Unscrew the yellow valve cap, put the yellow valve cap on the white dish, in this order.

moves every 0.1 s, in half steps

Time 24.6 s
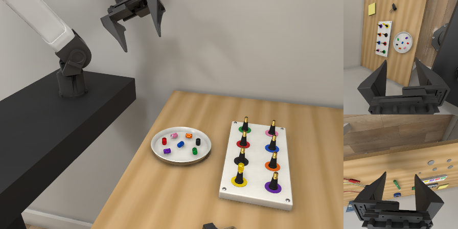C530 R454580252547588499539480590075 L487549404534583455408539502075

L500500500500500500460
L506502493510520490460
L516506483526550475460
L524508474539576461479
L529508469545586454500
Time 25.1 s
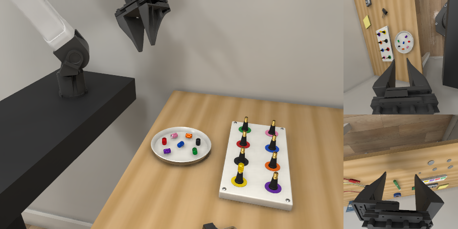C530 R454580252547588499539480590075 L490550401533585458425550542030

L534508466547590455500
L536510465546592457500
L537510461546594459500
L539512459546596459500
L542512456545596461500
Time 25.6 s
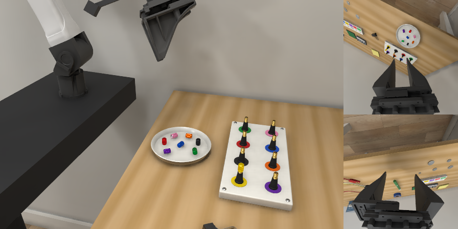C530 R454580252547588499539480590075 L498553392533588465501537593030

L543514454545598463500
L543514452542600466500
L545516450541602470500
L548520449541602472500
L548522447538602473500
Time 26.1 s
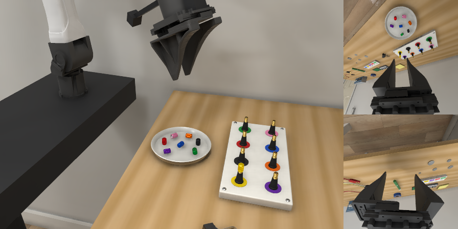C530 R454580252547588499539480590075 L508557380528591470579496561030

L549524443534606477500
L550526441530608482500
L552528440527608487500
L552532438522610492500
L550536439516610499500
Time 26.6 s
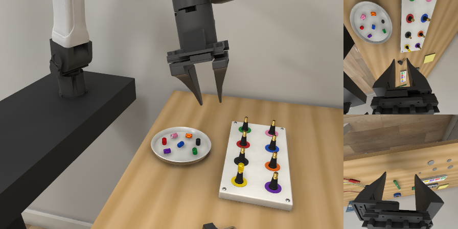C530 R454580252547588499539480590075 L521564366512595472594480471030

L545540442511608506500
L540544445503600513500
L536544455499584516500
L530542467497560516500
L523538476498538510500
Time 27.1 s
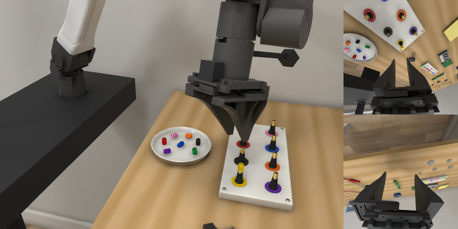C530 R454580252547588499539480590075 L530574355483595475553487416030

L518534483499520506500
L515526489
L510516492
hold
L504504499
hold
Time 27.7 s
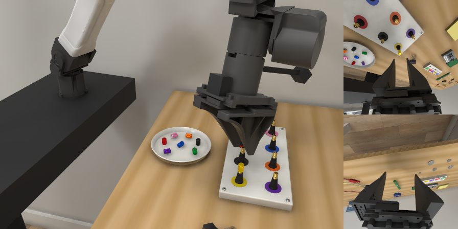C530 R454580252547588499539480590075 L532578353481595476549488413030

L503504497498500500494
L503508497500502502500
L502518498503502503500
L499524496507502504500
L498526498510502502500
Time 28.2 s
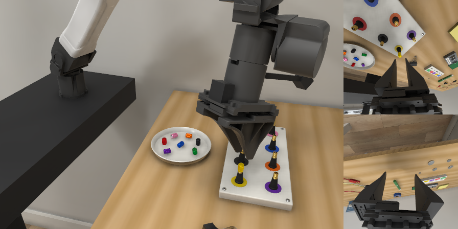C530 R454581252547588499539480590075 L532581353479596479548492413024

L497524497510504502500
L497524497510504502500
L497522497507504504500
L497520497507502504500
L498516500506502501500
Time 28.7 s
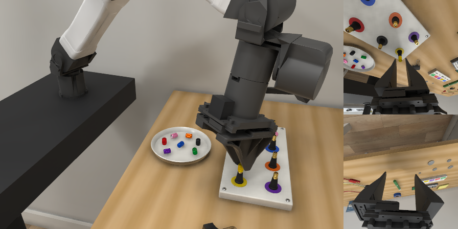C530 R454580252547588499539480590075 L531585352477596486545498411024

L500514500506502501500
L498510502
L498510502
L498510502
hold
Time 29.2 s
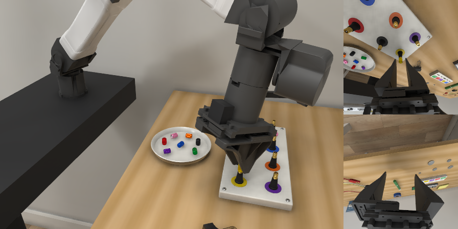C530 R454580252547588499539480590075 L531586352476596487545499411024

hold
L500506500502500500484
hold
hold
hold
L500506500
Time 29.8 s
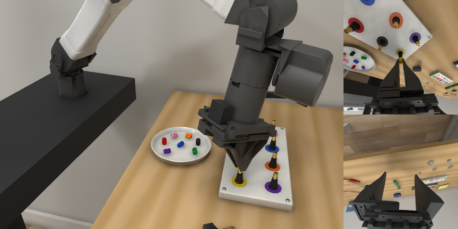C530 R454580252547588499539480590075 L531587352476596487545500411010

L502502500502472500497
L502498500504426501500
L500498498504392501500
L502498500502378498500
L498498498500374498500
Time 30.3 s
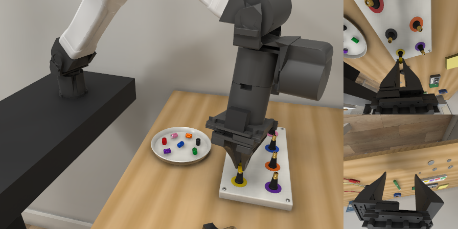C530 R454580252547588499539480590075 L531586352487597478589501454009

L500498500500374500500
L500498500500376500500
L497498495500378500500
L500498498500376500500
L500498498500378500500
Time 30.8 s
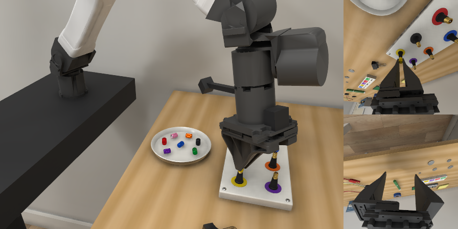C530 R454580252547588499539480590075 L532587353513597480582500557009

L499498496498378500500
L499500496498376498500
L501502496500378498500
L501500496500376498500
L501498494500378498500
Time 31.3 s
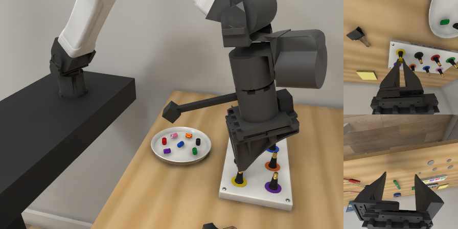C530 R454580252547588499539480590075 L532587354524597503492499600009

L501496494498376498500
L503494495498376498500
L503492495498376498500
L502490492500392498500
L504490493501414496500
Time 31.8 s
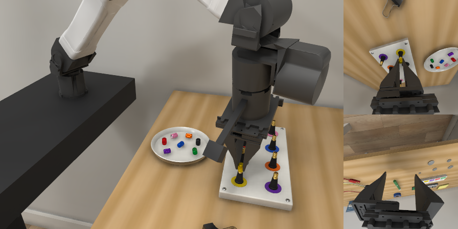C530 R454580252547588499539480590075 L531587354509597524410497544009

L507490495499446496500
hold
L506490493497494495500
hold
L507492495498498498515
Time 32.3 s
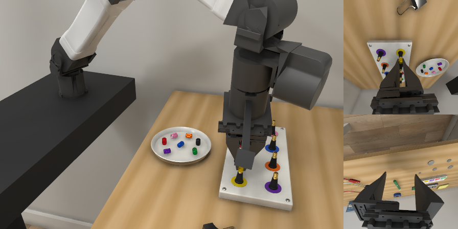C530 R454580252547588499539480590075 L531586354504596526402498522009

L505494495
L503498497498498500500
L500502498500528502500
L499500496498574502500
L502498500498608502500
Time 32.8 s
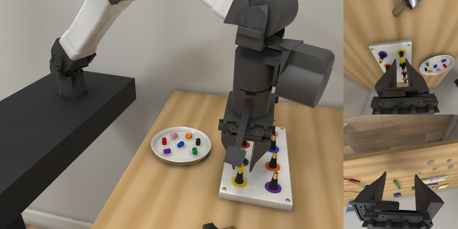C530 R454580252547588499539480590075 L531586353508597524409497541024

L498498500498622502500
L502494500496624499500
L502494498494624499500
L501492496494624499500
L501494496496624499500
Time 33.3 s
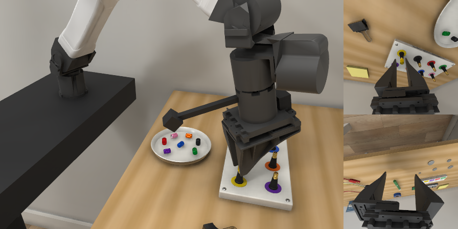C530 R454580252547588499539480590075 L531586353523597503491499600024

L500494498496624499500
L502496498496624499500
L500496498496622499500
L500498498494624499500
L500498498494622499500
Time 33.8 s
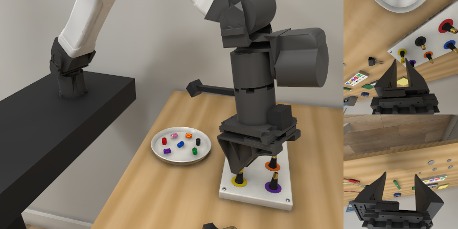C530 R454580252547588499539480590075 L531587353512597480583501555024

L500500498496622499500
L500502498496622499500
L500504500498624502500
L498504502498622502500
L500504500498624502500
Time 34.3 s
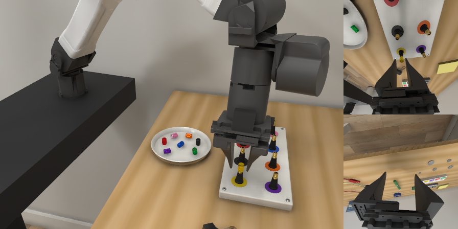C530 R454580252547588499539480590075 L531586353487597477589501455024

L500504500498610502500
L500504500498586500500
L500502500498552500500
L504502501500522500500
L502502500
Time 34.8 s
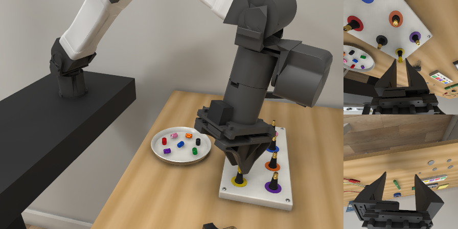C530 R454580252547588499539480590075 L531586352476596488545500411024

hold
L500504502500502500484
hold
hold
L500504502502500500500
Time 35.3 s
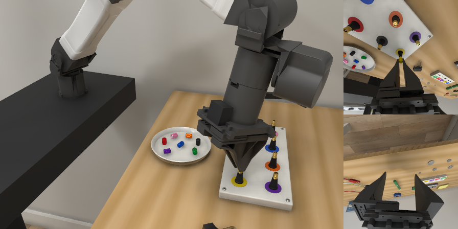C530 R454580252547588499539480590075 L531587352476596488545500410009

hold
L504500501500470500497
L504494499502424500500
L500494500502390500500
L500494502502378500500
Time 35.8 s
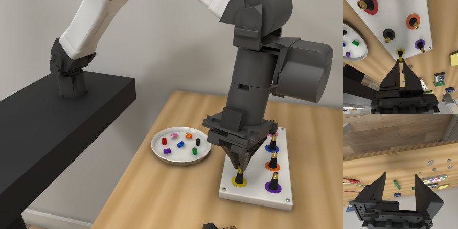C530 R454580252547588499539480590075 L531586352485596478584501446009

L498494502502378500500
L498494502502376502500
L497494503502374502500
L494494501502378502500
L495494503502374502500
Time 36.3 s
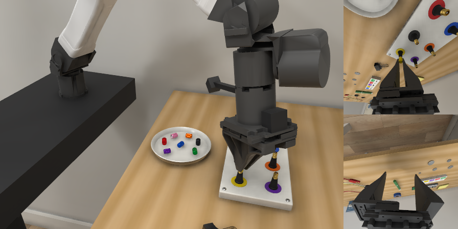C530 R454580252547588499539480590075 L532587352511597478588501547009

L495494503502376502500
L493494503502376502500
L494496501502376500500
L492496498502376500500
L492496498502378500500
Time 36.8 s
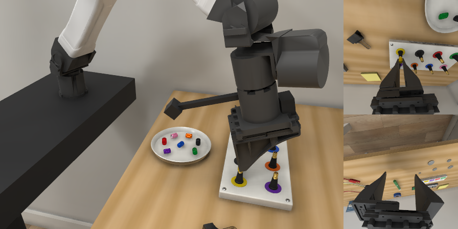C530 R454580252547588499539480590075 L532587354524597501501499600009

L493494496502378500500
L493492496502378500500
L493490494500378500500
L495488495500378500500
L495486493502392500500
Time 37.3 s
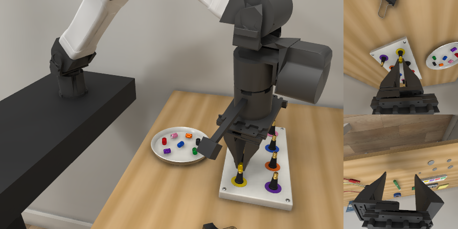C530 R454580252547588499539480590075 L531587354509597524414496550009

L498486491502416498500
L501486494499446496500
hold
hold
L502488492498498498515
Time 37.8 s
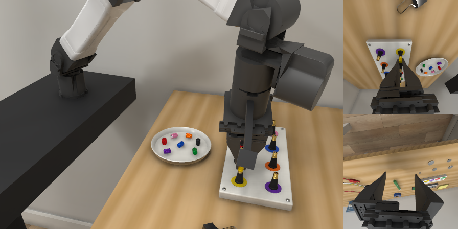C530 R454580252547588499539480590075 L531586354502596527402496521009

L501494494
L501496494496508499500
L501498494496548501500
L497496493496592501500
L500494498494616501500
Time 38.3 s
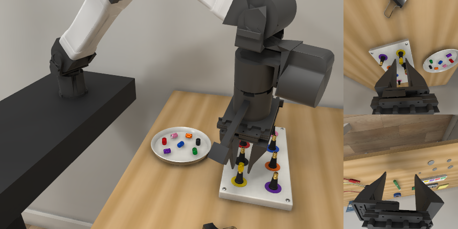C530 R454580252547588499539480590075 L531586354511597522418496557024

L502492498494624499500
L501494496494626499500
L502494498496624499500
L501494496496624499500
L504494501494624499500
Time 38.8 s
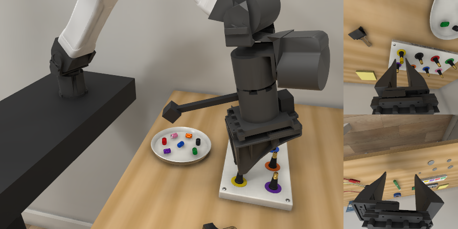C530 R454580252547588499539480590075 L531586353522597498510499599024

L501496496494624499500
L501496496496622499500
L502496498496622499500
L504498501494624499500
L503500497494624499500
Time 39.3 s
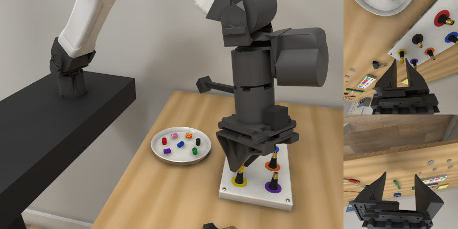C530 R454580252547588499539480590075 L531586353508597477592502539024

L501500496494624499500
L501502496496624499500
L500506500498624502500
L502506502498622502500
L500504500498620502500
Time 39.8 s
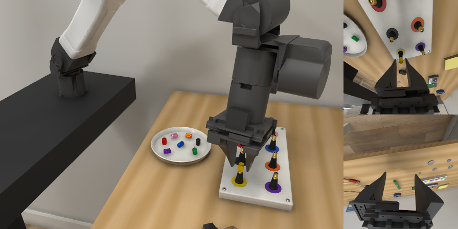C530 R454580252547588499539480590075 L531587353483597480579501439024

L498502500498600500500
L500502500498574500500
L503502503500540500500
L504502501500516500500
hold
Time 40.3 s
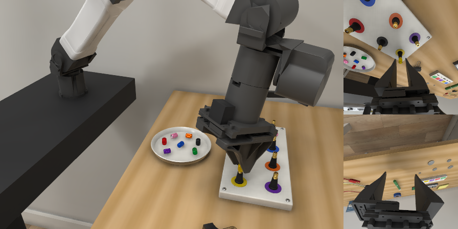C530 R454580252547588499539480590075 L531586353476596488545500411024

hold
L500506502502502502484
hold
L500504500500500500500
hold
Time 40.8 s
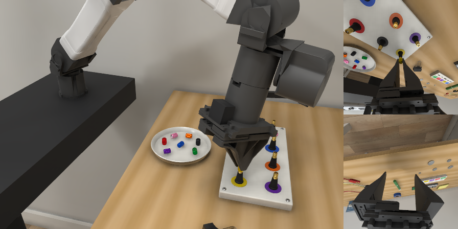C530 R454580252547588499539480590075 L531586353476596488545500411010

L502502502502474500500
L502498502502430500497
L502496502502392500500
L498496500502378500500
L500496502502376500500
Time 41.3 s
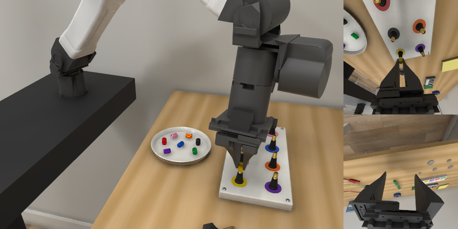C530 R454580252547588499539480590075 L532586353489597477593501462009

L498496500502376500500
L498494500500376500500
L498494500500376500500
L498494500500374500500
L498494500502376500500
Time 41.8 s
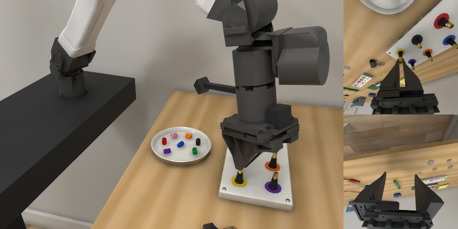C530 R454580252547588499539480590075 L532586353514597481577501563009

L498496498502378500500
L498496498502378500500
L498496498500376498500
L498496498502376498500
L498496498502376498500
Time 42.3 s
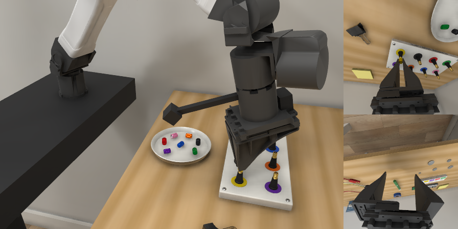C530 R454580252547588499539480590075 L531586354522597506483498598009

L498494498502378500500
L498490498502378498500
L497488495504378499500
L498486498502388498500
L500486498502412498500
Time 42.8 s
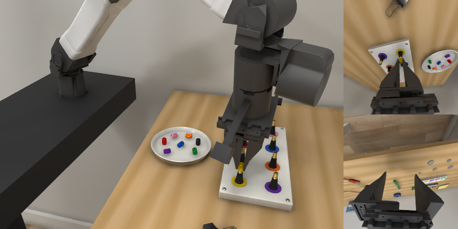C530 R454580252547588499539480590075 L531586354506597525408496538009

L501486496500442498500
L501486496500474498500
hold
L502488498498498498500
hold
L502488498
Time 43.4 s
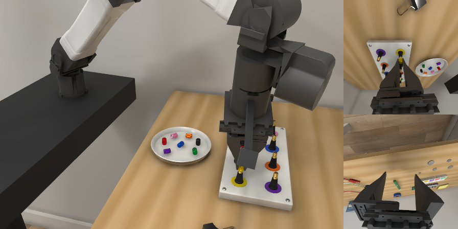C530 R454580252547588499539480590075 L531586354501596527402496521009

L500492498500500500515
L501496494
L503500497498524500500
L500500498496568499500
L500500500496606501500
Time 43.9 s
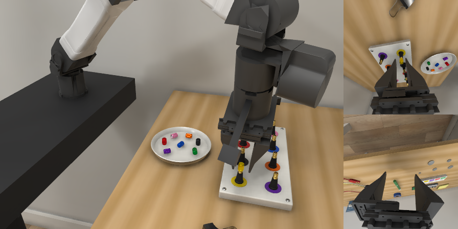C530 R454580252547588499539480590075 L531586353509597523412496548024

L502496500496622499500
L502494498494624499500
L502492500494624499500
L501492496496624499500
L501494496496626499500
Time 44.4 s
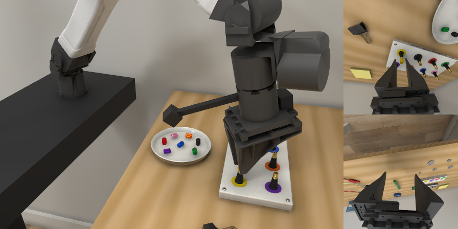C530 R454580252547588499539480590075 L531586353522597502499499600024

L502496498494624499500
L501496496494624499500
L501496496494622499500
L502498498496624499500
L502498498496624499500
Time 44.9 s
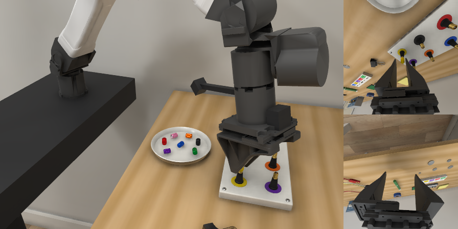C530 R454580252547588499539480590075 L531586353510597479587502549024

L502500498496622499500
L502504498496622501500
L502508500496624501500
L500506502498624502500
L500504500498622502500
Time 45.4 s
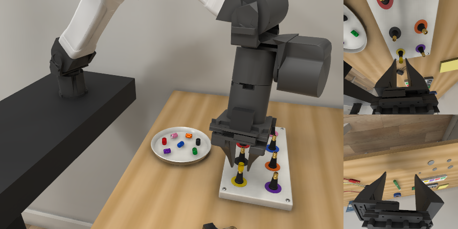C530 R454580252547588499539480590075 L531586353485597479585502448024

L500502500498610502500
L500502498498588502500
L500502500498558500500
L504502501498528500500
L502504502
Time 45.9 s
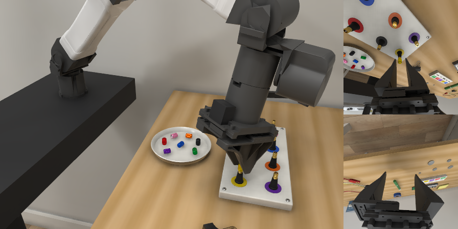C530 R454580252547588499539480590075 L531586352476596488545500411024

hold
hold
L499504504502500500484
hold
hold
hold
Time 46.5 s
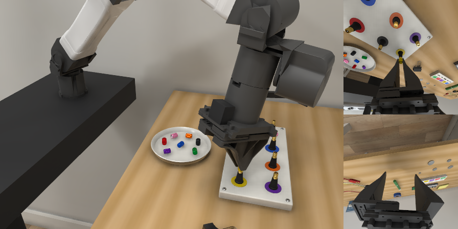C530 R454580252547588499539480590075 L531586353476596488545501411009

L502502500500474500500
L502496498502430500497
L500494498502394500500
L502494500502378500500
L500494500502378500500
